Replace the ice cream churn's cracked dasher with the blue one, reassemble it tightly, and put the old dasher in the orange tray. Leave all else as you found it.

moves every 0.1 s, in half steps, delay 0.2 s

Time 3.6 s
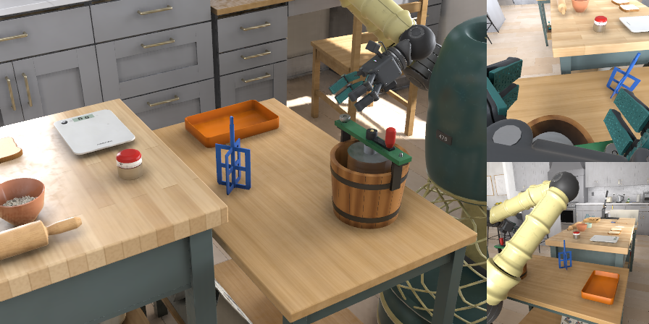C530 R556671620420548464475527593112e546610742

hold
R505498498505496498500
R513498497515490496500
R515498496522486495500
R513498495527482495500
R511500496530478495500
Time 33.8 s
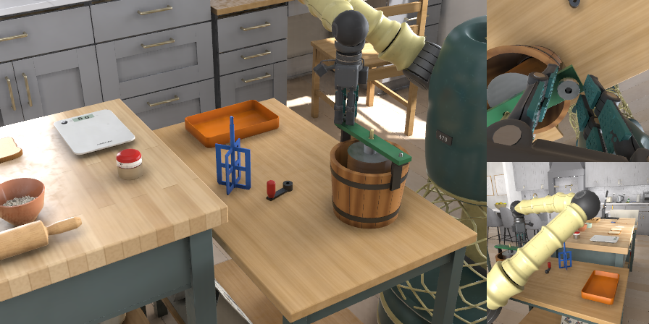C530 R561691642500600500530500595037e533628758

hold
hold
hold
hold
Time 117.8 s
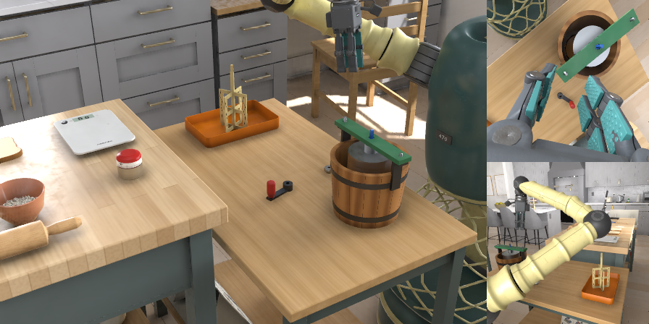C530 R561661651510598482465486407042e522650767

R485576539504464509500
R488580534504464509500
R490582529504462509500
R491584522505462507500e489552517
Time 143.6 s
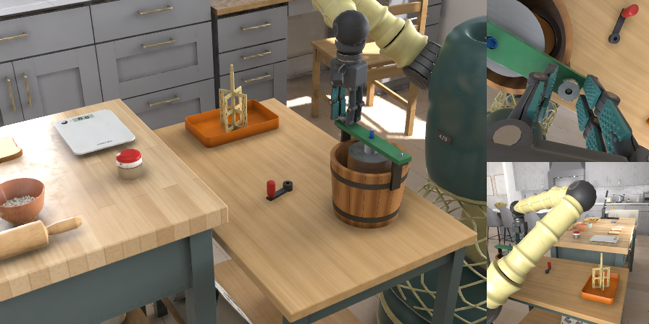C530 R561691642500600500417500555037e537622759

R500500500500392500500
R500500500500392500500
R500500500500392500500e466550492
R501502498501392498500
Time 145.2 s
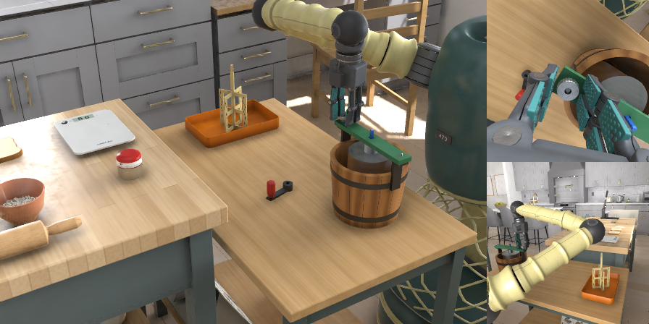C530 R561691642500600499573500431037e516658751

hold
hold
hold
hold
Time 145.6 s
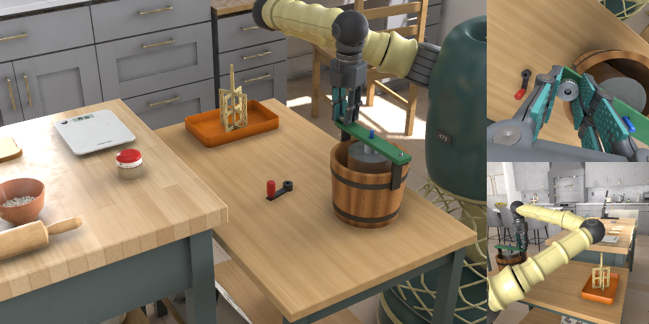C530 R561691642500600499572500431024e516658751

hold
R501500498500544500500
R501500498500588500500
R501500498502606501500e517460511
R501500498502606501500
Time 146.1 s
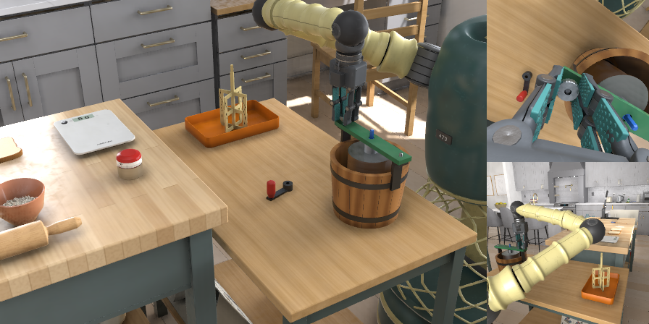C530 R561691642500600499554500416024e518654753

R501500498500606500500
R501500498500606500500e520462510
R501500498500606500500
R501500498502606501500
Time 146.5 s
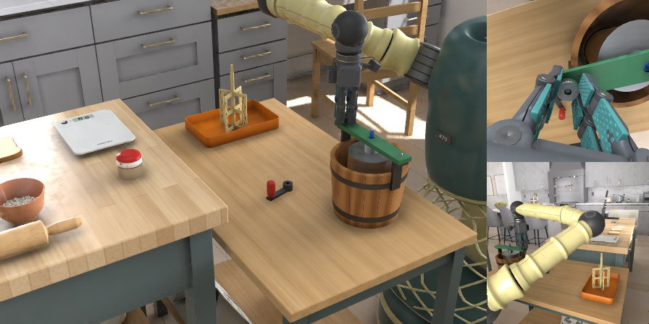C530 R561691642500600500477500403024e522646755

R501500498502606501500
R501500498500606500500e523460507
R501500498500606500500
R501500498500604500500
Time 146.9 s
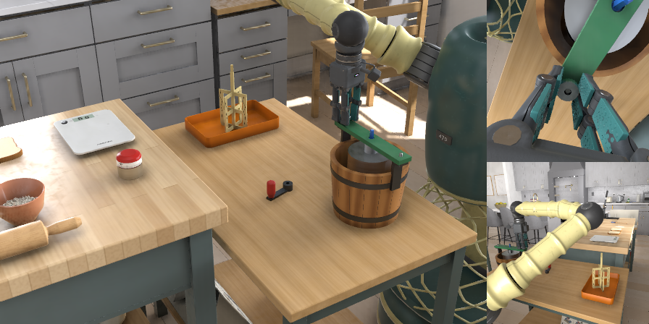C530 R561691642500600500409500459024e527636757

R501500498502606501500
R501500498502608501500e532454503
R501500498502606501500
R501500498501606503500
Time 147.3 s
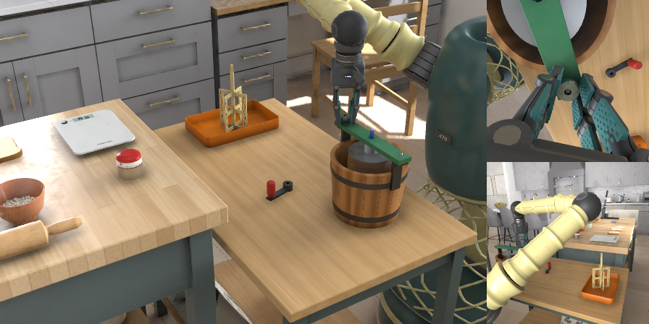C530 R561692642500600500404500527024e534626759

R501500498501606503500
R501500498502606501500
R501500498502604501500e545450495
R501500498502606501500
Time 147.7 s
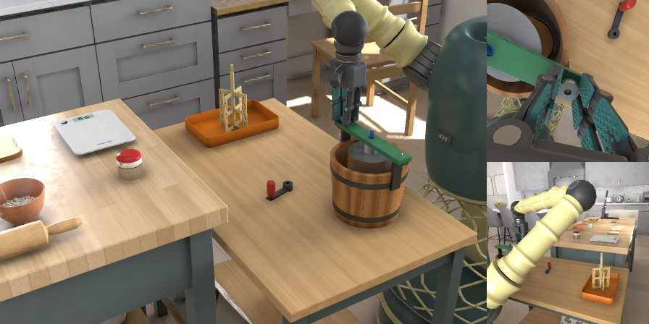C530 R561692642501600499462501593024e544615759

R501500498502606501500
R503500499502606501500
R501500498504606502500e563444485
R501500498504606502500
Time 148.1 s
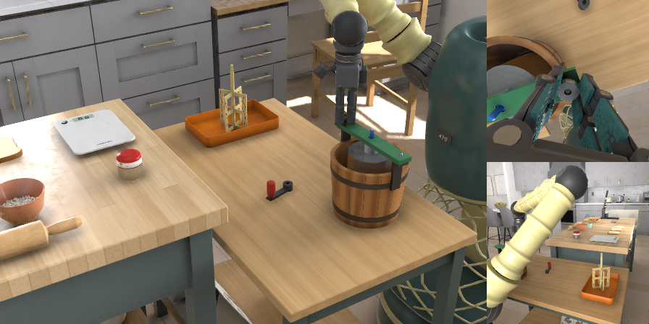C530 R561692642500600499531501595024e555603758

R500500500502604501500
R500500500502600501500
R500500500502572501500
R500500500502540501515
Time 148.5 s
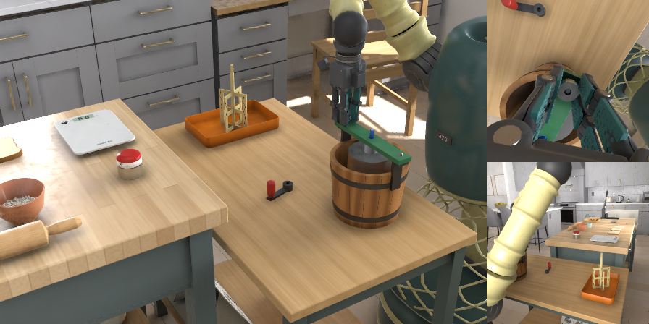C530 R561692642500600499590500544024e571591754

R500500500502518501513
hold
hold
hold
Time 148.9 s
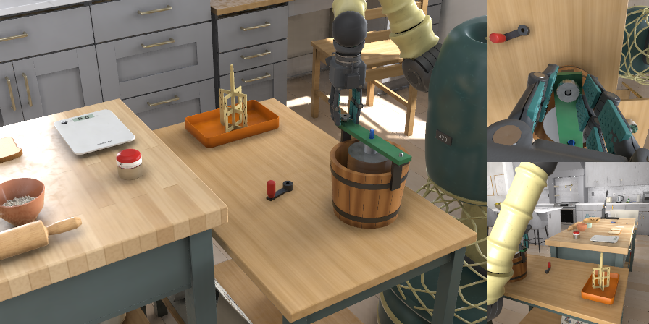C530 R561692642500600500599500516037e576588751

hold
R503500499500456500500
R503500499498414499500
R497502501499400497500
R498500499500400500500e423556520
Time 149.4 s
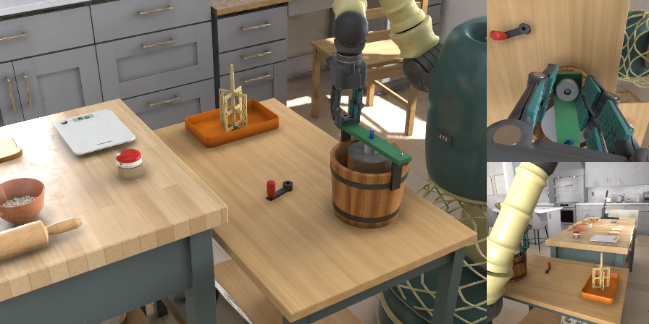C530 R561692641500600500588500547037e569593754

R501500498500400500500
R500500500500400500500
R500500500500400500500
R503500499500398500500
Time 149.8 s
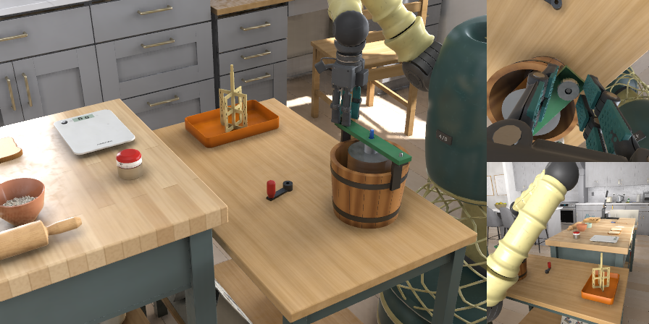C530 R561692642500600500540500592037e553605758

R501500498501398498500
R500502500501398498500e447558503
R500502500499400497500
R501500498498400499500
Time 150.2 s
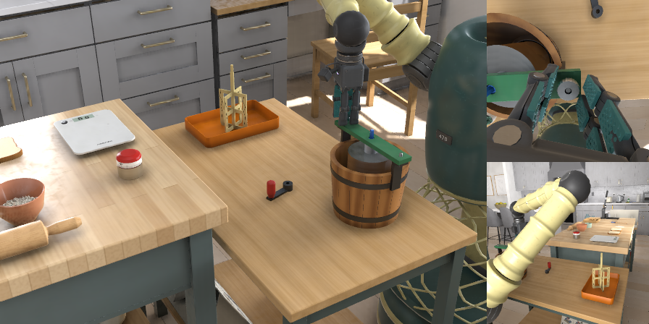C530 R561691642500600500464500593037e542616759

R501500498500398500500
R503502499500400500500
R500500500500400500500
R500500500501400498500e465548494
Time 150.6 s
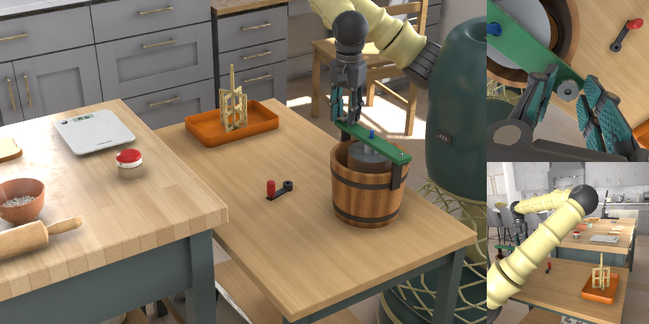C530 R561692641500600500406500533037e534626759

R500500500501398498500
R501502498500398500500
R503500499500398500500
R503500499500400500500e474546489
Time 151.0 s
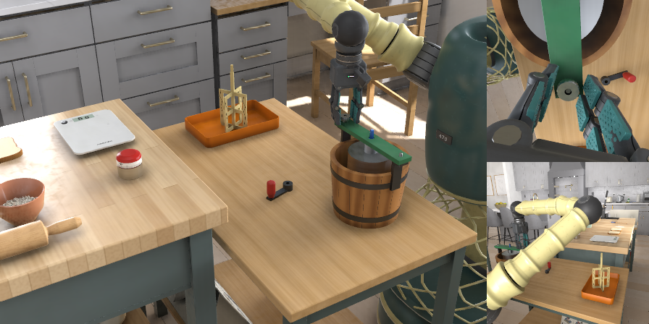C530 R561692642500600500406500467037e527636757

R498502499500400500500
R498502499500398500500
R502498501501400498500
R503500499500400500500e480542486
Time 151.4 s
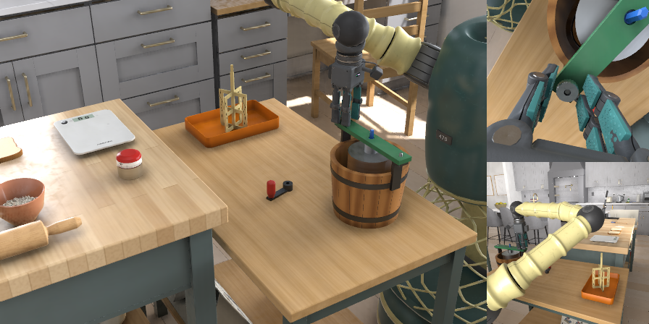C530 R561692642500600499465499406037e522646755

R501502498500398500500
R500502500500398500500
R500498500500400500500e483540485
R500500500502408501500
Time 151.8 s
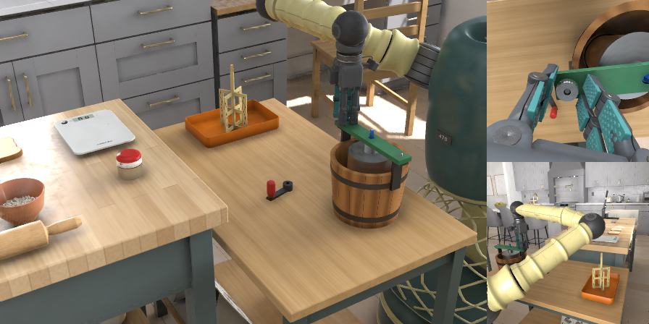C530 R561692642500600499540499409037e518654753

R501502498502442501500
R503500499500480500500
hold
R500500500500500500478
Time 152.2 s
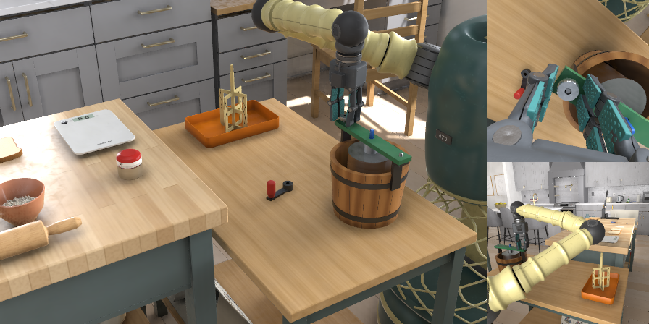C530 R561692642500600500576500435037e516659750

hold
hold
hold
hold
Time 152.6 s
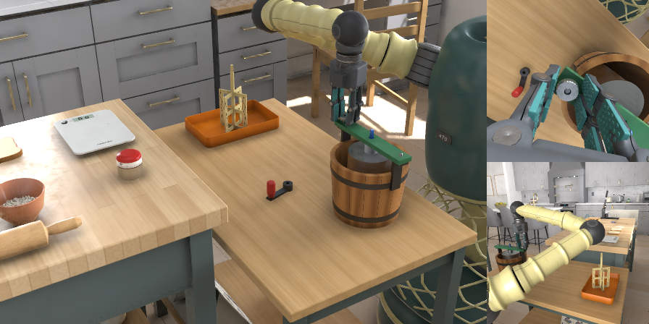C530 R561692642500600500576500435024e516659751

hold
R501500498500546500500
R501500498500592500500
R501500498500606500500e516462512
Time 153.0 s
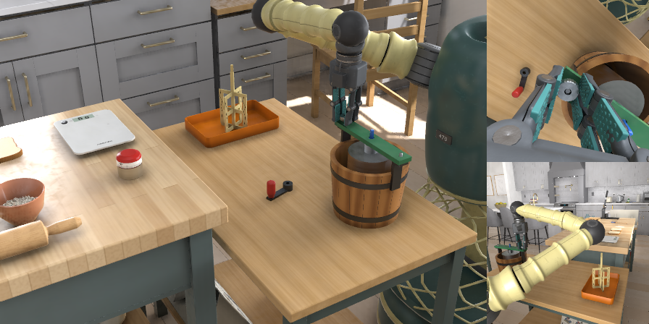C530 R561692642500600500558500419024e517658751

R501500498500606500500
R501500498500606500500
R501500498500608500500e519460512
R501500498500608500500
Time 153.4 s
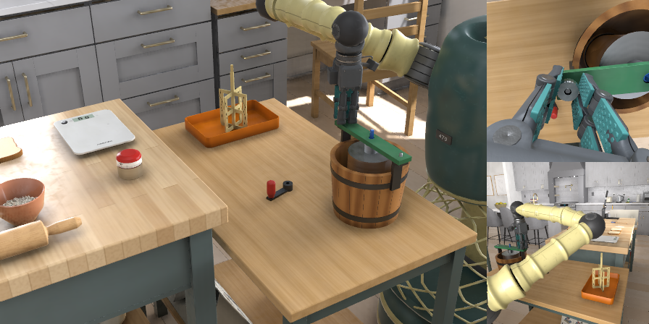C530 R561692642500600500491500400024e521649754

R501500498502608501500
R501500498502606501500e523458507
R501500498500606500500
R501500498500608500500
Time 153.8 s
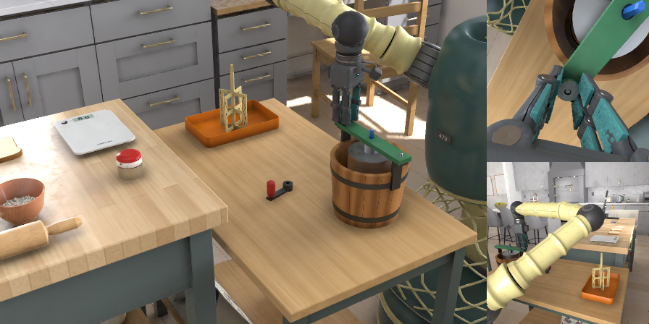C530 R561692642500600500421500439024e525639757

R501500498502608501500
R501500498502606501500e529456505
R501500498502606501500
R501500498502608501500
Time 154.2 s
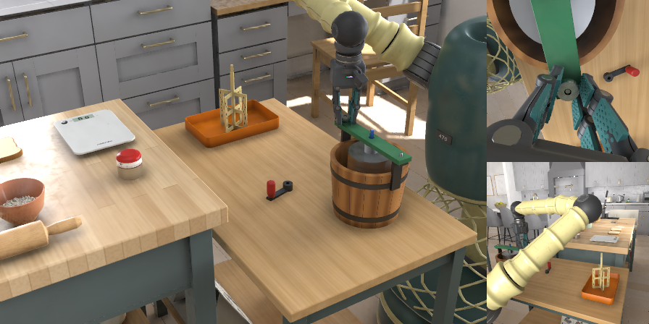C530 R561692642500600500401500516024e532630758

R501500498502604501500
R501500498502588501500e531460500
R501500498502572501500
R501500498502556501500
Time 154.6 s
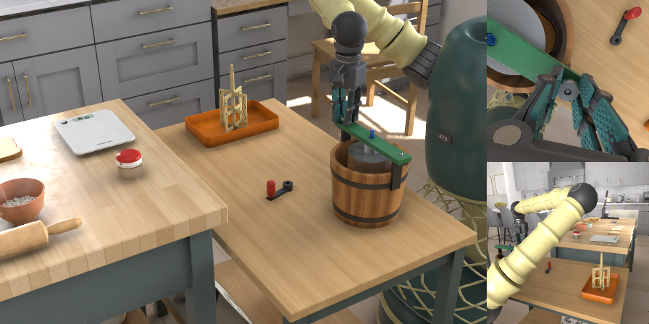C530 R561692642501600499444501583024e539620759

R501500498501542503500
R501500498499524502500
R501500498500510500500
hold
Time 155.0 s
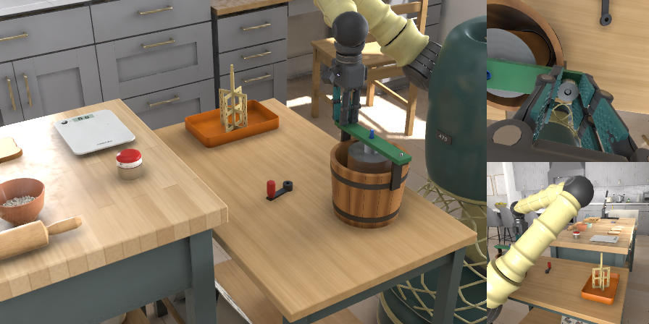C530 R561692642500600500465500594024e543615759

hold
R501500498500528500500
R500500500500550500500
R500498500502536501500
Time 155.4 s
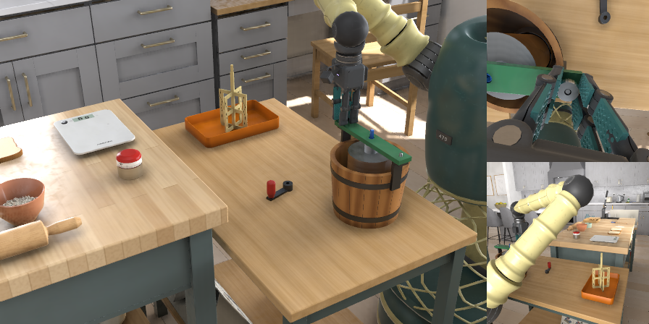C530 R561692642500600500474500597024e544614759

R500498500500516500500
hold
hold
R501498498500504500518
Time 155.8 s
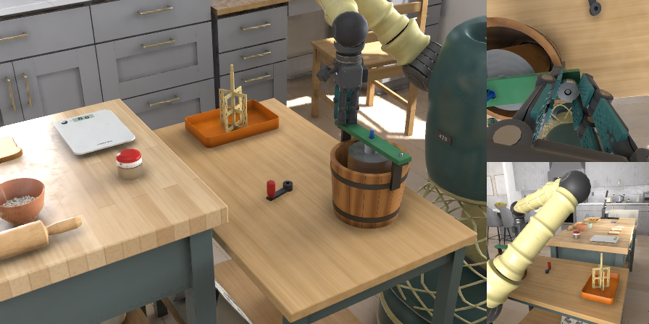C530 R561692642500600500489500599024e546611759

hold
hold
R500500500
hold
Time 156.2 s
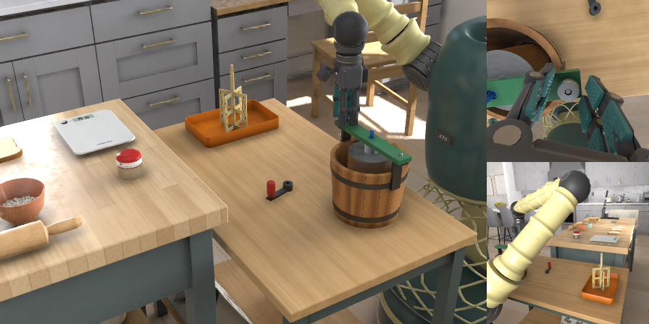C530 R561692642500600500490500599042e547611759

hold
hold
R500478500
R498456499499498502504e504496509
R484448501498494504500
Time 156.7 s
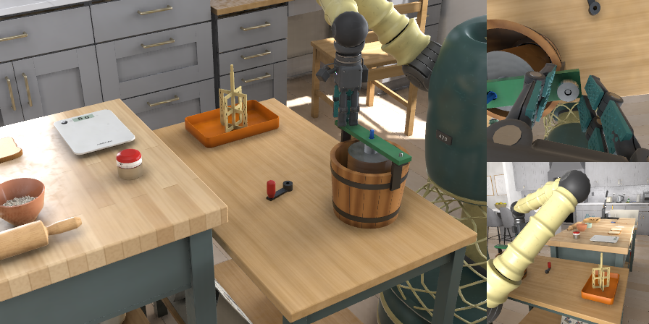C530 R561690642500600500490500600042e547611759

R463456502498490504500
R438486503495480506500
R420520503491472509500
R415548505491468513500
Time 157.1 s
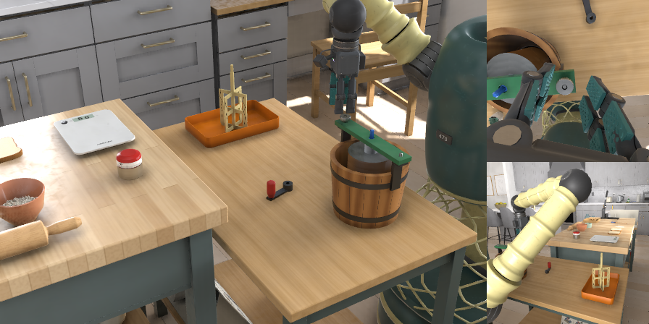C530 R553682642497600497481502598046e546613763

R420564505490468515500
R428576505492466516500
R433586505492466516500
R443592503492466516500
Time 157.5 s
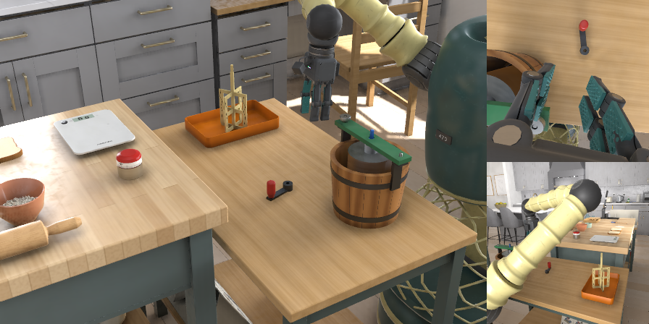C530 R537692643490599490461506592046e538623769

R454594502493468519500e469554518
R466598501493470519500
R475594501495472515500
R486576502496480512500
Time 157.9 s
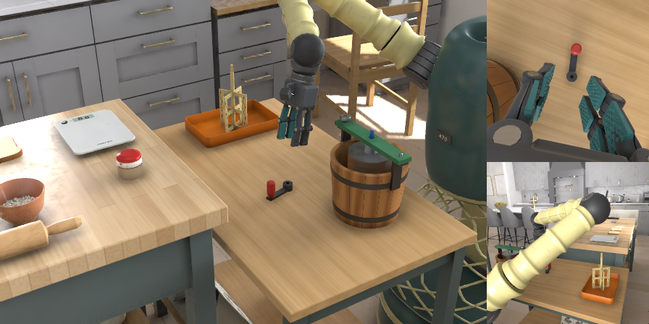C530 R525713643481596481439503579046e531635772

R496552500499490506500
R502528501
R503508499499500502500
hold
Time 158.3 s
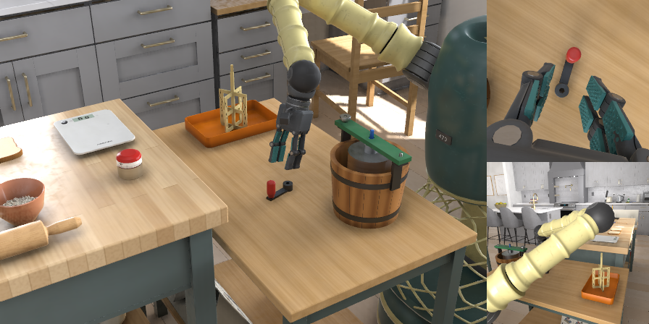C530 R522727644477595477429500571046e528640772

hold
R501516498
R501532498500502500500
R501544498
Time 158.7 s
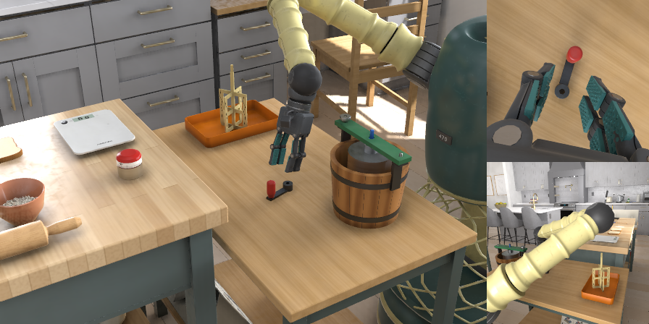C530 R522728644477594477429500571046e528640772

R501550498500502500500
R501546498
R500538500
R502530501
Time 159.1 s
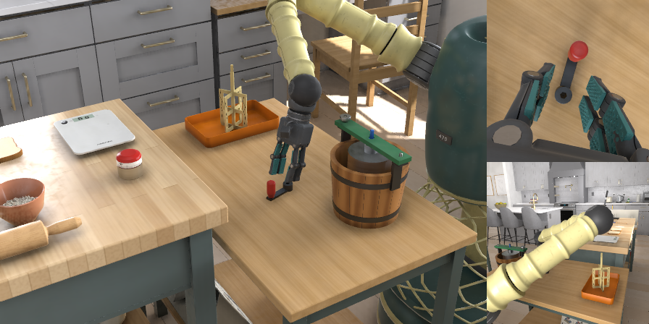C530 R522739643476595477430500572046e526643768

R503522499
R501510498
R500502500
hold
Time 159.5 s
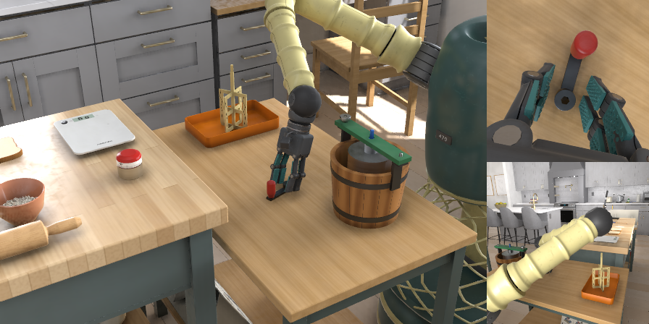C530 R522744643476595477430500572046e525645767

hold
R500500500500500500472
hold
hold
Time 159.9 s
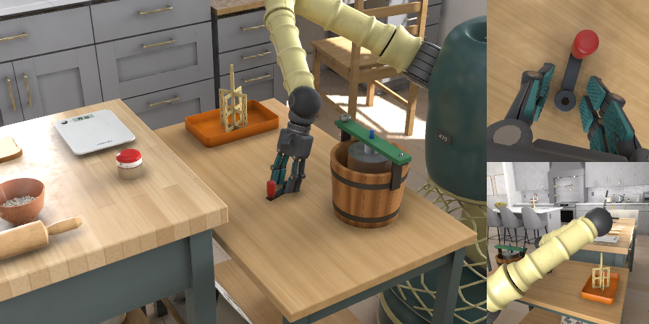C530 R522744643476594477430500572046e525645767

hold
hold
hold
R501480498e502498510
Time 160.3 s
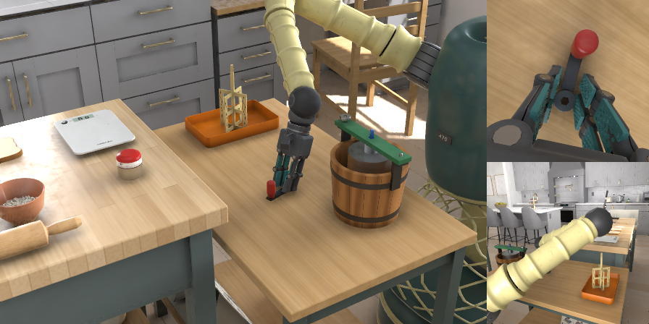C530 R522744643476594477430500572027e525645767

R501456498500496500500
R504430497503488499500
R506416496504480497500
R510412494504474497500
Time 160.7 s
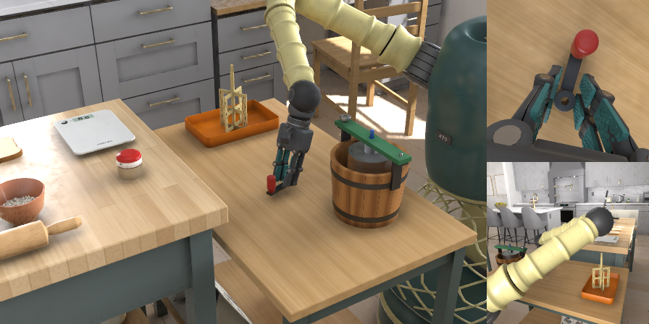C530 R522733643478595477426500567027e526642770

R515414492505468498500
R519418489505466498500
R522420487504464497500e505492507
R528422485502464496500e504494502
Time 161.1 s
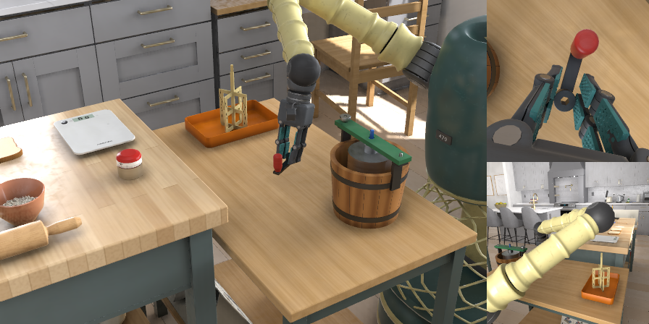C530 R525717642484596476414499551027e530638773

R533426483501464498500e504492496
R540428478501464498500
R544430475501466498500
R549434473501466498500
